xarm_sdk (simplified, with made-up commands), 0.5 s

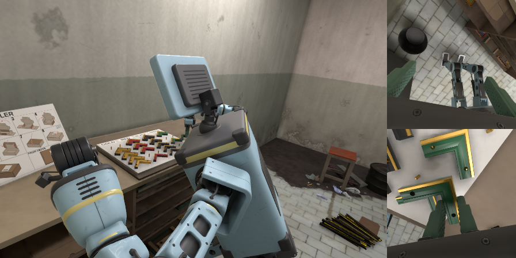R 308 -540 946, 0 0 -100, 26 -97 0, 20. L 371 382 1043, 1 -26 -97, 0 -97 26, 110. Base. Camera 64 816 1486, 14 -93 -34, -98 -19 11
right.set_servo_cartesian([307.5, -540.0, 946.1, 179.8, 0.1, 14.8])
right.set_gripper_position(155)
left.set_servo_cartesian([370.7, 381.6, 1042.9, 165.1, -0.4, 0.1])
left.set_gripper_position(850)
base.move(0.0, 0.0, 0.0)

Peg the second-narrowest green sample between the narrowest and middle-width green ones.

right.set_servo_cartesian([314.7, -533.7, 937.9, 180.2, 0.0, 14.8])
right.set_gripper_position(0)
left.set_servo_cartesian([370.7, 381.7, 1042.8, 165.1, -0.3, 0.1])
